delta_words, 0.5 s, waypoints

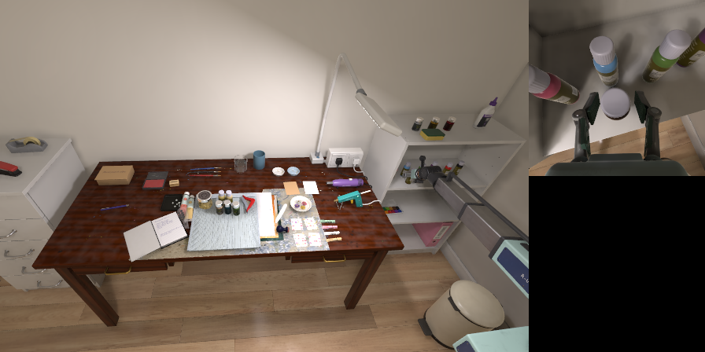R 896 979 1177, 11 70 70, 99 0 -15, 57. Base. Camera 1004, 2 65 76, 100 -3 0

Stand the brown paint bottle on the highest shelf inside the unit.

R left 6 up 10 near 40 open 39 B500500500
